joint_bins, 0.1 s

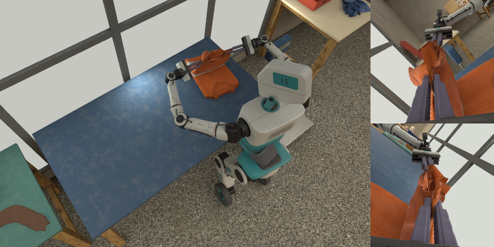R joints 66 38 -51 62 -41 67 -107, 624 -111 217, 18 97 -13, 85 -9 53, 7. L joints 68 40 -56 63 -36 65 -109, 624 111 217, 18 -97 -12, -85 -9 -52, 8. Torso joints 272. Base. Camera -452 848 1684, 42 -25 -87, -47 -88 3

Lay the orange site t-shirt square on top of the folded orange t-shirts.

127 129 128 129 127 130 125 9 125 130 129 132 128 126 124 15 128 128 128 128
